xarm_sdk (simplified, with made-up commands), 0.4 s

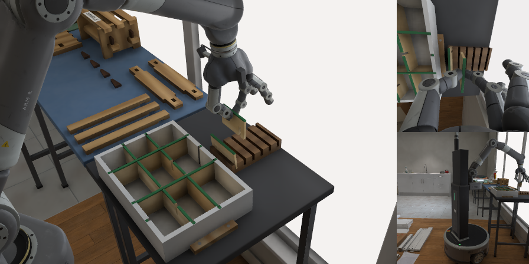R 618 -255 158, 9 -6 -99, 84 -53 11, 0, tips 0 -11 175, 30 96 175, 0 10 177, -30 97 175. Base. Camera -211 -563 800, 70 34 -62, 39 -92 -6
arm.set_servo_cartesian([617.8, -255.1, 157.6, 173.9, -0.1, 57.8])
arm.set_gripper_position(0)
arm.move_thumb(0.0, -11.5, 174.6)
arm.move_index(30.3, 95.9, 175.2)
arm.move_middle(0.0, 10.5, 177.2)
arm.move_ring(-30.3, 97.3, 175.2)
base.move(0.0, 0.0, 0.0)

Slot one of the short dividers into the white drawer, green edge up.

arm.set_servo_cartesian([612.6, -254.9, 167.2, 174.0, -0.1, 59.7])
arm.move_thumb(0.0, 16.5, 158.1)
arm.move_index(30.3, 94.1, 176.7)
arm.move_middle(0.0, -32.5, 148.3)
arm.move_ring(-30.3, 94.9, 176.0)
